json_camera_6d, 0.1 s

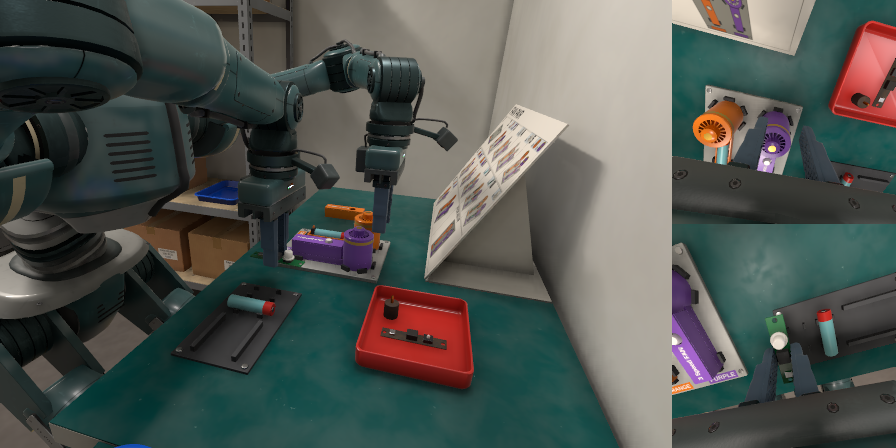R -89 45 547, -5 93 37, -33 33 -88, 17. L 73 -7 598, -4 93 36, -26 34 -90, 38. Base. Camera 1114, 4 -93 -37
{"right": {"position": [-0.089, 0.045, 0.547], "rotation": [0.942, 0.165, -0.294, -0.333, 0.331, -0.883], "gripper": 0.017}, "left": {"position": [0.073, -0.007, 0.598], "rotation": [0.964, 0.130, -0.232, -0.263, 0.338, -0.904], "gripper": 0.038}, "base": [0.000, 0.000, 0.000]}

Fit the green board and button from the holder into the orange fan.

{"right": {"position": [-0.074, 0.032, 0.581], "rotation": [0.947, 0.154, -0.281, -0.317, 0.340, -0.885], "gripper": 0.013}, "left": {"position": [0.066, -0.027, 0.650], "rotation": [0.964, 0.136, -0.229, -0.263, 0.341, -0.902], "gripper": 0.038}, "base": [0.000, 0.000, 0.000]}
